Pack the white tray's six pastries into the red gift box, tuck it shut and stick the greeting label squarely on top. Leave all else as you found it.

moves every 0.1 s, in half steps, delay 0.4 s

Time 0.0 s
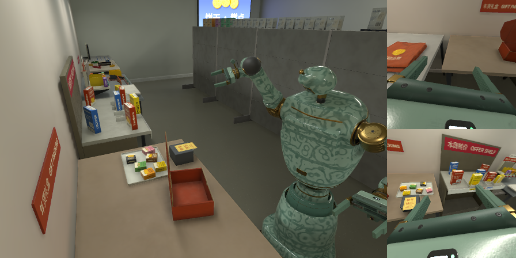C524 R531585624403525496487462591110e574551557 L620641386413522456459520589110e736603412

hold
R502496502e506492501 L500494500
R502486502e521476503 L502484502e500482500
R505472503e533458503 L504472501e500470500
R505460503e537446504 L504460501e502460500
R505452503e537442502 L502450502498500502500e502456500
R502444502e538442500 L500442502e504454501
R502448500500500502500e533448501 L500448500500500500500e504460501
R502454500e527452502 L500454500e504464501
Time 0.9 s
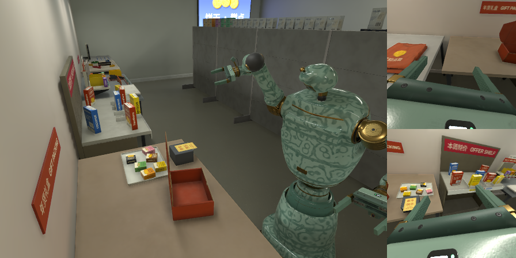C524 R532581625403525496487462591110e578547558 L620636386413522455459520589110e736600412

R500458500e522454501 L500458502e504466501
R500458500e520454501 L500458502e504466501
R500458502e518454501 L502458500e502468502
R500458502e518456501 L502458500e502468502
R500460500e518458501 L500460500e502470500
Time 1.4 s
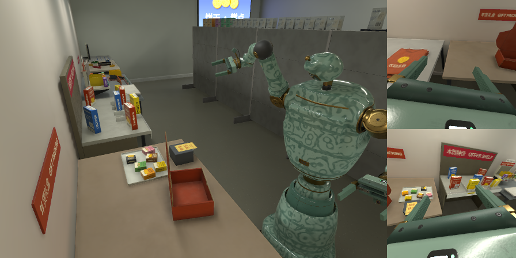C524 R532568625403524496487462591110e587532558 L621623386413521456459520589110e737589412

R500460500e518456501 L500460500e502470500
R500460500e516456501 L500460500e502470500
R500460500e516456501 L500460502e502470500
R500462500e514456502 L500464500e502472500
R500460498500500498500e516454501 L500462500e502470502
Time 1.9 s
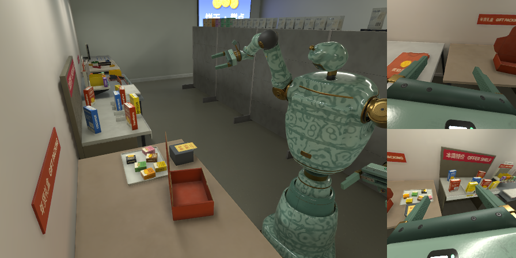C524 R532557625403524496487462591110e592521559 L621613386413521456459520589110e737580413

R500456500e519452503 L500458500e502468502
R500460500e519452505 L500460500e502470502
R498468500e513454508 L500468500e500476500
R498482498e511466506 L500482500502500498500e500484500
Re509482505 Le500492500
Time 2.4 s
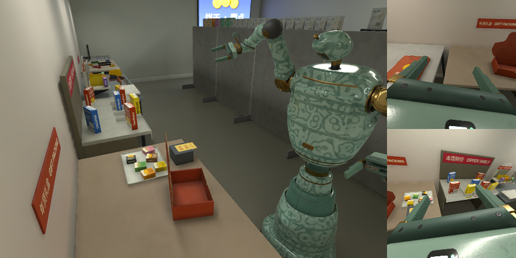C524 R532547625403525496486462591110e596509560 L620602386413521456460520589110e738573413

L500500500
hold
hold
hold
hold
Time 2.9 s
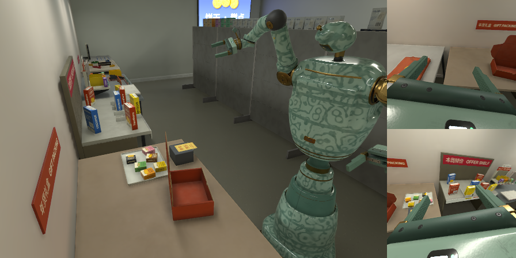C524 R531542624403525496486462591110e600499561 L620597386413523456460520589110e738567413

B502497501
B506493504
B511488506
B515484508
L496500501 B518480510
B521476513
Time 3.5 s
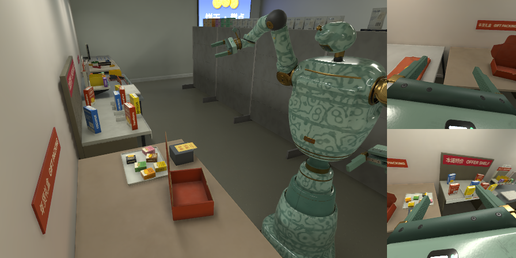C524 R531541624403525496486462591110e600499561 L620597386413522456460520589110e738567413

B525472514
B528469515
B530466517
B532465518
B533463519
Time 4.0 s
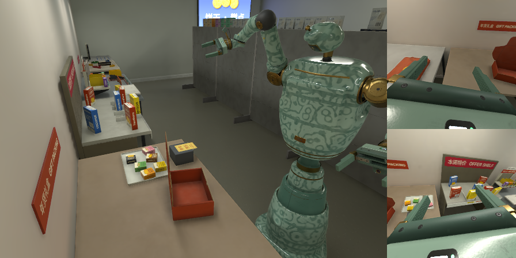C524 R515541622404525492483462591110e587499562 L613597387415522452456520588110e730567418

B535462520
B535461520
B536461520
B535461519
B534463519
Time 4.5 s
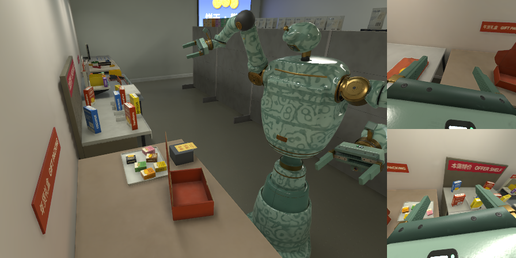C524 R486541617404525486477462590110e563499562 L598597389418522447451520585110e714567427

B532465518
B530467517
B528469516
B525471515
B522475513
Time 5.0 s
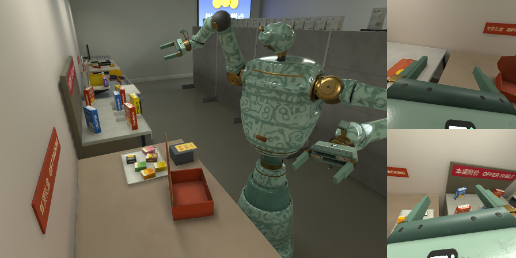C524 R453541609405525479471462588110e535499559 L582597390422523441445520581110e696567436

B519479510
B515483508
B511487506
B507492504
hold
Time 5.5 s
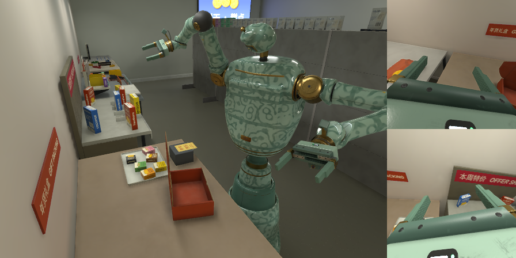C524 R430542602407525474466462586110e513499556 L571597390425523437441520578110e681567443

hold
hold
hold
hold
hold
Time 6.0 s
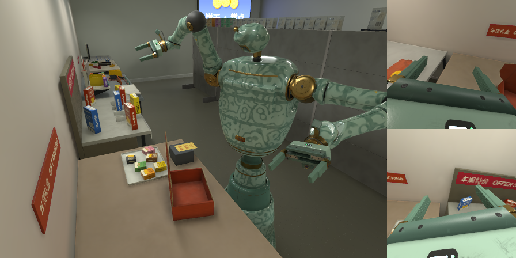C524 R423542600407525473465462586110e505499555 L567597390426523436439520577110e675567445

R500500502
R501502506502502500500
R498506512504504499500
R495510517504506497500e481510495
R494514523506508497500e474514492
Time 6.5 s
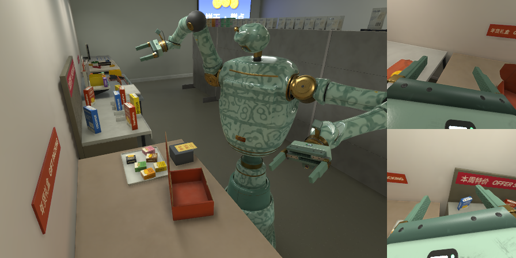C524 R424541600407525473465462586110e506499555 L567597390426523436439520577110e675567445

R495516531510510496500e468520491
R494518539512512496500e464524489
R493520544514514496500e458528488
R494520550517516495500e453532487
R497520557519518495500e449538488
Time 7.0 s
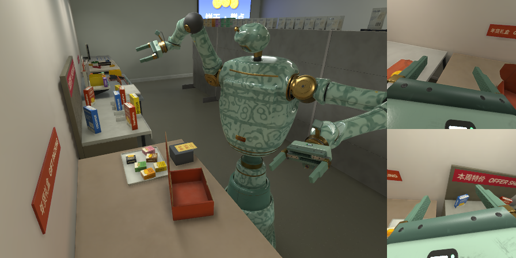C524 R423544604406528479468459585110e502501554 L567597390426523436439520577110e675567445

R500518563523518494500e446546488
R503514568525520494500e442554489
R505510572529522493500e440562491
R508504574533522493500e438568493
R512494575540522494500e439576497
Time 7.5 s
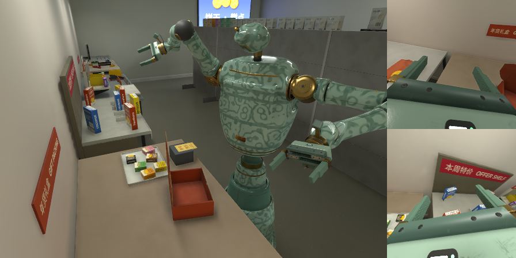C524 R421549617406534496478447582110e491509552 L567597390426523436439520577110e675567445

R516484574543522493500e439584501
R519474572547522493500e442590507
R521464568551520492500e444596515
R524452561555520489500e447602524
R524440551561520486500e454604527
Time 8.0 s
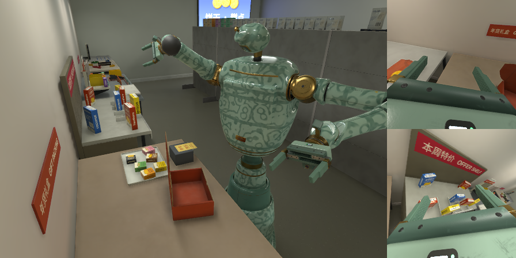C524 R423550636410536525488425566110e475525550 L567597390426523436439520577110e675567445

R522428537565518486500e461606536
R519420519569516485500e467610550
R514410502572514483500e473612559
R507406479578512482500e483610570
R495404452582510479500e492604576
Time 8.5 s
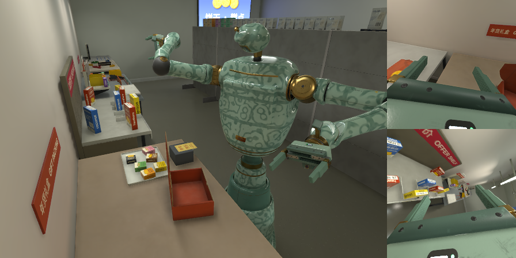C524 R429538652420524556487404524110e461550555 L567597390426523436439520577110e675567445

R483410428583508477500e501592583
R468422402585504473500e508582588
R455440380586502470500e515570593
R442464359590500468500e523560598
R431492343592496465500e528546601
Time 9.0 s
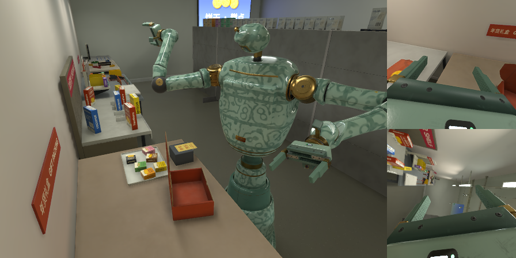C524 R431514647429492570470413460110e455577571 L567597390426523436439520577110e675567445

R426526336591494461500e530530601
R421564332591494457500e530514599
R421602334592494455500e533502594
R427638345592492453500e532490588
R436672364590492452500e531478582
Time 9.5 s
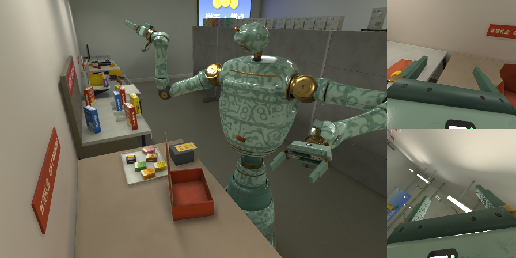C524 R417504611423463552453479414110e460594595 L567597390426523436439520577110e675567445

R448702387589492450500e526464573
R463728417591492447500e524458563
R474772451595494436500e518454552
R486822504597500422500e511458533
R495826559582512414500e506488513
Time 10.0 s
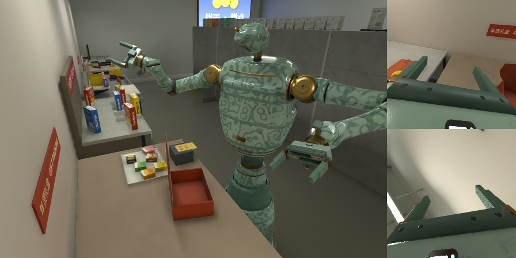C524 R398537572406470517467565432110e467594618 L567597390426522436439520577110e675567445

R505786584555522414500e500524490
R514732567532526420500e495550470
R526684526519522428500e489556453
R536654494514516435500e485552442
R540628473513508441500e482544436
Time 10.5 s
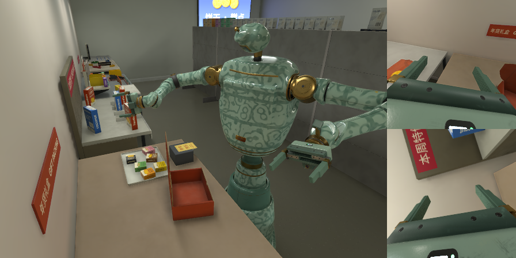C524 R393613571404524515525597502110e471586629 L567597390426522436439520577110e675567445

R543608463514502445500e481534432
R542588455512500449500e479524428
R539566449511496454500e478514426
R536548448512494460500e479506428
R530532449513492464500e479498430
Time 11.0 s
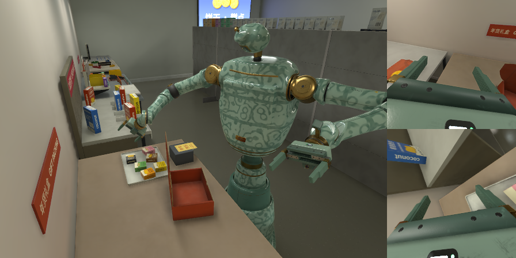C524 R400657574436568536575565510110e469599617 L567597390426523436439520577110e675567445

R524518450511492468500e481494432
R517504453510492472500e484488436
R511496456508492476500e484484440
R508488460509492480500e487480443
R505482465507492483500e488478449
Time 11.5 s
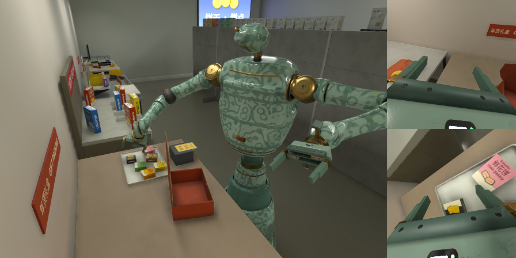C524 R410672561464582543593530520110e464602598 L567597390426523436439520577110e675567445

R501478467506494485500e491478455
R498476472506494489500e492480459
R496476476505496491500e494480464
R495476481505496493500e495480468
R496478485503498495500e496482474
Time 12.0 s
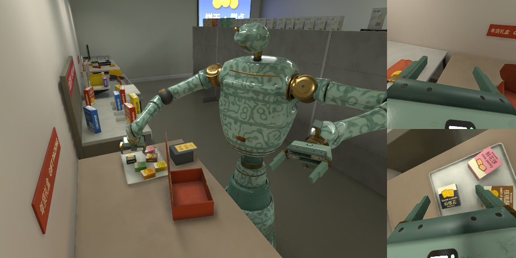C524 R412670551477585548595510529110e460598583 L567597390426523436439520577110e675567445

R496482486501498496500e497486480
R496484490502498498500e500490486
R499490494502498498500e500492490
R500494498
hold
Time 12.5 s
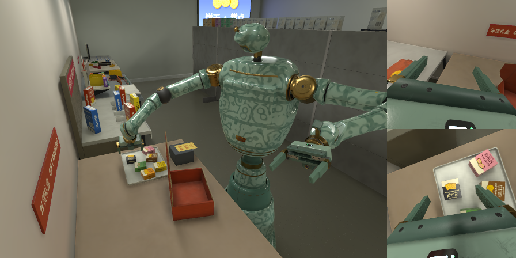C524 R411664545481584551595502532110e458593574 L567597390426523436439520577110e675567445

hold
R498506502500500500493
R497516507500500500473
R496534513
R493546517500500500486
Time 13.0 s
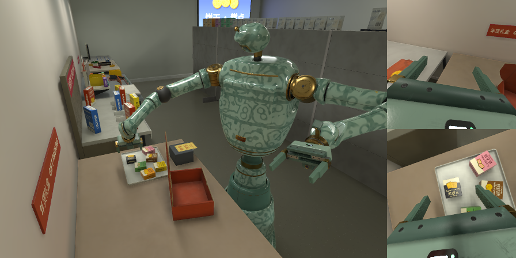C524 R411662544482584551594500533110e458591571 L567597390426523436439520577110e675567445

R493548517
R493546517500498502496
R494540515
R496534513
R498524510
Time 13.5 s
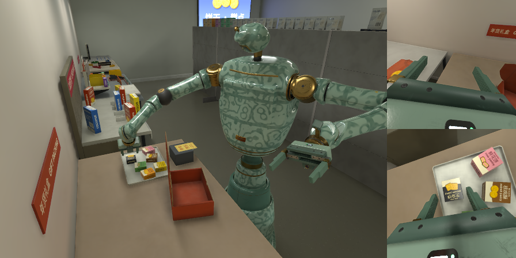C524 R409670547483584552594499533069e460594570 L567597390426523436439520577110e675567445

R497516507
hold
hold
hold
hold
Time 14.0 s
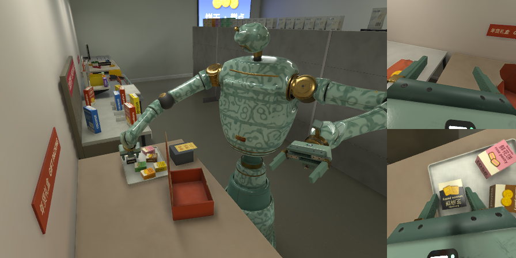C524 R408679550482584552594500533065e462599568 L567597390426523436439520577110e675567445

R500500502500500500497
R500500500500500500496
R500500500500500500497
R502498500
R502498502500500500497
hold
R500500500500500500497
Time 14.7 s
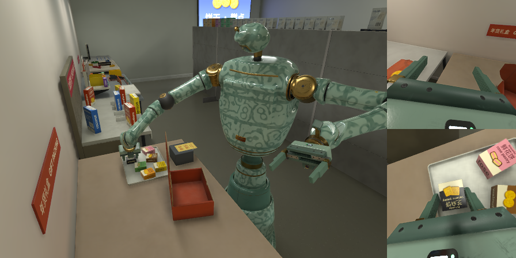C524 R408680550482584552594500534061e463600567 L567597390426523436439520577110e675567445

hold
hold
hold
R500488500
R502472500
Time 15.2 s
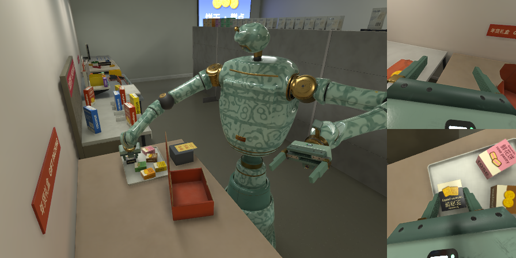C524 R408680550482584552594500534054e463600567 L567597390426523436439520577110e675567445

R510450500
R526434500
R561438499500498498500
R596452495500496498500e484464563
R620464493500494498500
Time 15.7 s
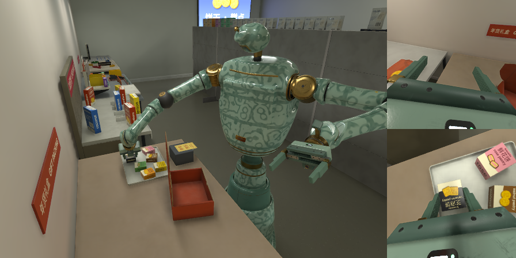C524 R408676550482584552594500534054e462598569 L567597390426523436439520577110e675567445

R630470492500494498500
R632472491502494498500
R634474487502494498500
R635478481502490498500
R633482471502486498500
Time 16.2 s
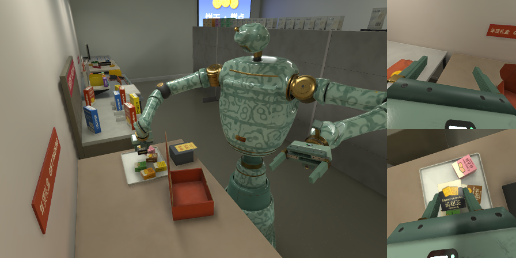C524 R429663549479584550593501538054e457590585 L567597390426523436439520577110e675567445

R629488459502480500500
R621494447502476500500
R606498425502470498500
R588500403502464498500
R559500384500458500500
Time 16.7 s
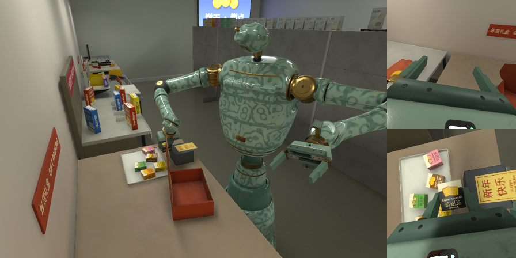C524 R463657543474584547588501547054e456586583 L567597390426522436439520577110e675567445

R534500369500452500500e549524399
R517500362500446498500e552536419
R510504359500444498500e555546435
R506504357498442500500e558552446
R504502356498440500500
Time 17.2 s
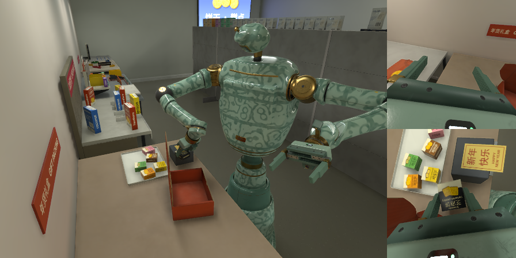C524 R485657520460583538569500573054e462587554 L567597390426523436439520577110e675567445

R502502356498440500500
R502504358498440500500
R501504366496442501500
R501502378496448501500
R501498413496464503500
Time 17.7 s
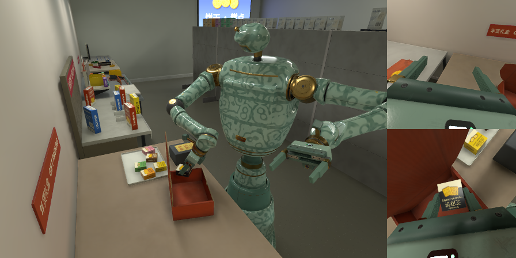C524 R487657483448584515525499597054e477599537 L567597390426523436439520577110e675567445

R500496447496478503500
R499498478
R497500494498496500500
hold
hold
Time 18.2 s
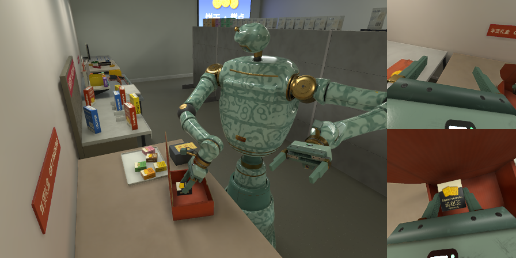C524 R488658454446584493485499599054e492601525 L567597390426523436439520577110e675567445

hold
R496508499
R490520498
R483540497
R483554495
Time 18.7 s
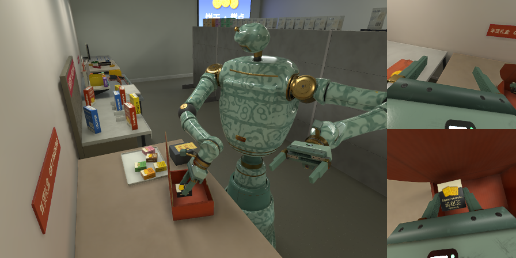C524 R488658452446584490482500598054e493601524 L567597390426523436439520577110e675567445

R489560496
R495558497
R499550496
R501538492
R501528494
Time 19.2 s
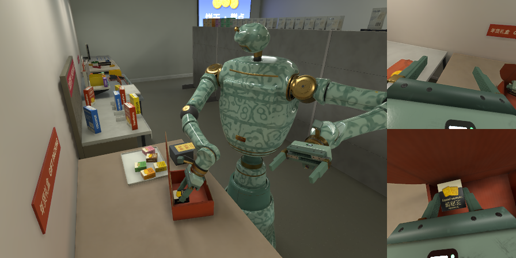C524 R485668451446584491483500598054e495603524 L567597390426523436439520577110e675567445

R502518498498500500504
hold
hold
R500500500
R500500500
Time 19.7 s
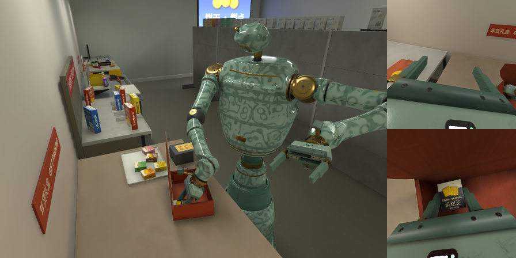C524 R485679450446584491483500598055e503606521 L567597390426523436439520577110e675567445

hold
hold
R500488502
R501476504
R504458515
R509446533e440490528
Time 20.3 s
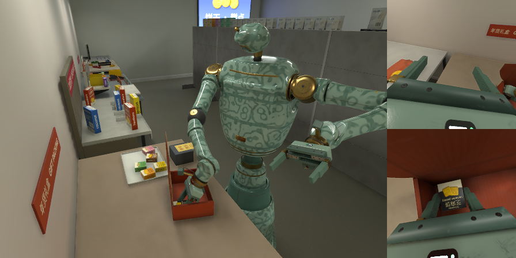C524 R485680450446584490483500598058e504607521 L567597390426523436439520577110e675567445

R511442559
R515448583502500500500
R511458597
R506468604502500502500
R499480608501500504500
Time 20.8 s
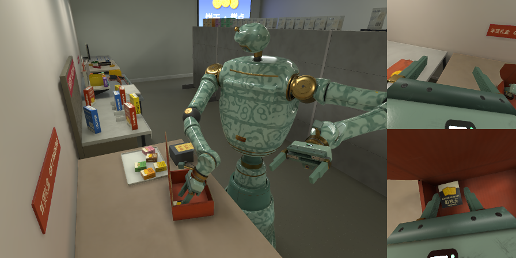C524 R486672453446584490482501598058e496606525 L567597390426523436439520577110e675567445

R493486610501500504500
R489492611501500504500
R487496611503500506500
R485502612503500506500
R483502610501498504500
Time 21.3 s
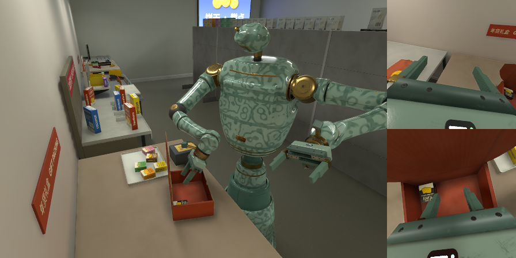C524 R488661477445583488481501598058e478607542 L567597390426522436439520577110e675567445

R479502611501498504500
R472500608501500506500
R459498602501500506500
R446498592501498506500
R426496570499498506500
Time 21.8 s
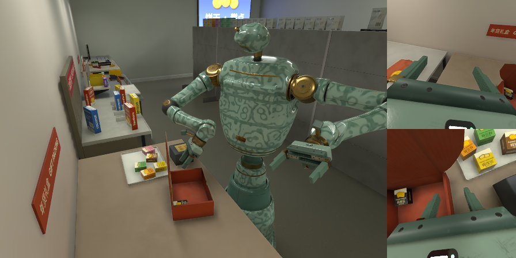C524 R484660505442580487479501598058e467607564 L567597390426522436439520577110e675567445

R408500549499498506503
R397504526499498504500e488444565
R393512513501496504506e493454546
R393520503499496504500e498470527
R396530498499498504506
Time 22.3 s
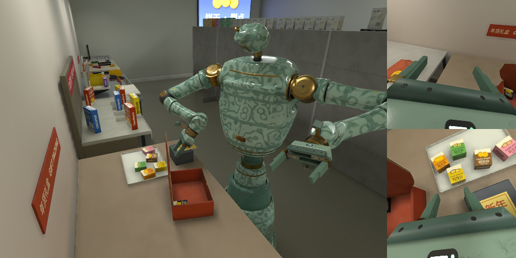C524 R472659529438577486478500597058e461599590 L567597390426522436439520577110e675567445

R402534493499498504500
R414534491499498504500
R440526491499498504500
R467516493
R488506498
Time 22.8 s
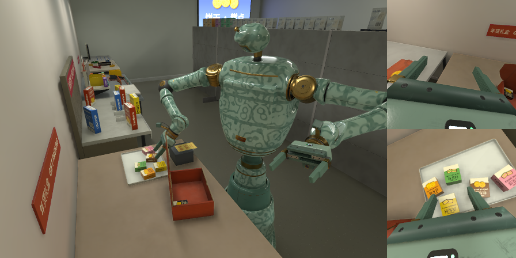C524 R445664532436575484476500597073e459589602 L567597390426522436439520577110e675567445

R496502501500500500503
hold
R502500500
hold
hold
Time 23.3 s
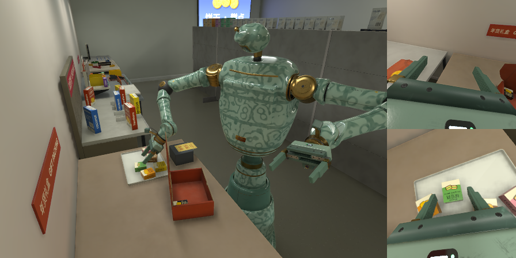C524 R431669531434573483475500597073e459590600 L567597390426523436439520577110e675567445

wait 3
R498506498500500500497
R493512497500502500496
R487524494
R483530493500502500497
R483532495
R485528494500500500497
